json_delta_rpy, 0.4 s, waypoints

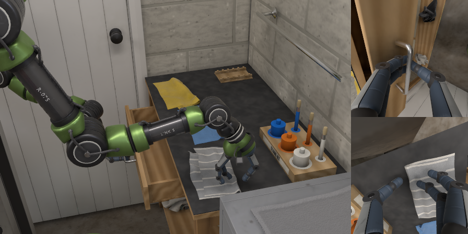R 628 -239 850, -1 0 -100, -97 25 1, 40, tips 0 -23 145, 12 46 146, -12 22 147. L 326 132 716, 69 0 -73, -73 0 -69, 0, tips 0 3 143, 12 -3 145, -12 -3 145. Base. Camera 277 -1118 1649, 17 83 -53, 97 -22 -5

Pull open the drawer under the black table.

{"right": {"position": {"x": -0.3, "y": 0.0, "z": 0.3}, "rotation": {"roll": 0.1, "pitch": 0.0, "yaw": 0.0}, "thumb": {"thumb_x": 0.0, "thumb_y": -0.1, "thumb_z": 0.1}, "index": {"index_x": 0.0, "index_y": 0.1, "index_z": -0.1}, "middle": {"middle_x": 0.0, "middle_y": 0.5, "middle_z": -0.1}}, "left": {"position": {"x": -81.5, "y": 0.3, "z": 3.4}, "rotation": {"roll": -0.1, "pitch": 1.3, "yaw": -0.3}, "thumb": {"thumb_x": 0.0, "thumb_y": -22.0, "thumb_z": -14.0}, "index": {"index_x": 0.0, "index_y": 18.1, "index_z": -10.4}, "middle": {"middle_x": 0.0, "middle_y": 15.6, "middle_z": -8.2}}, "base": {"forward": 0.0, "left": -0.1, "turn_left": 0.0}}
